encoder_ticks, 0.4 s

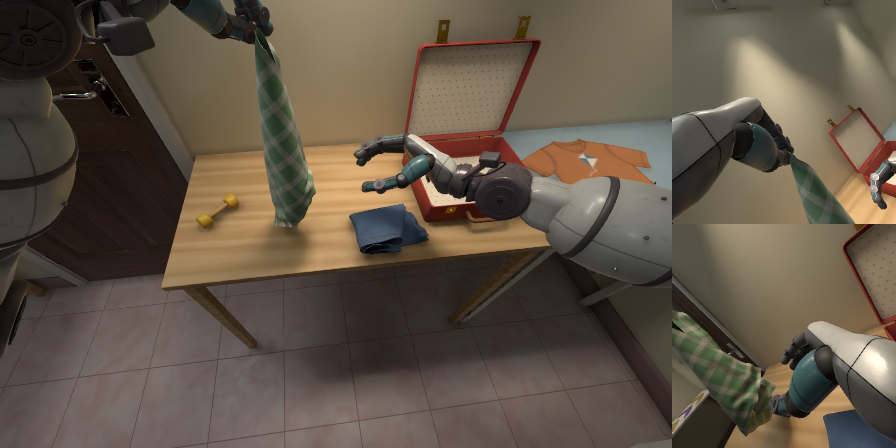R joints 60 69 -54 123 82 -6 58, 625 -116 205, 1 95 -31, 100 1 8, 60, tips 22 18 153, 30 99 154, 6 98 154. L joints 75 38 -23 137 43 -72 35, 647 56 456, 53 -41 -75, -65 37 -66, 0, tips 21 -52 154, 32 -65 156, 6 -58 152. Torso joints 435. Base. Head -6 54. Camera 210 -8 599, 59 -6 -81, -10 -99 0
2732,2829,1439,3453,2978,1975,2707,60,22,18,153,30,99,154,6,98,154,2898,2478,1781,3610,2535,1231,2447,0,21,-52,154,32,-65,156,6,-58,152,435,0,0,2048,1980,2662

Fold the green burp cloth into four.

2735,2830,1436,3452,2986,1976,2701,60,22,18,153,30,99,154,6,98,154,2898,2478,1781,3610,2534,1231,2447,0,26,-88,136,28,-37,142,7,-52,149,435,0,0,2048,1980,2662
